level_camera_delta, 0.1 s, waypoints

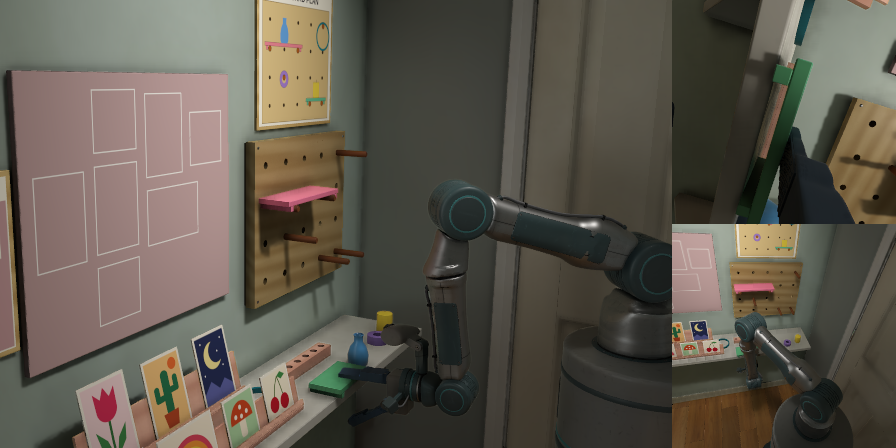R 37 642 1547, -90 6 43, -5 -100 2, 90. Base. Camera 665, 0 19 98, 100 -2 0

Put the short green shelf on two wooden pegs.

R517502492500502501500 B500500500
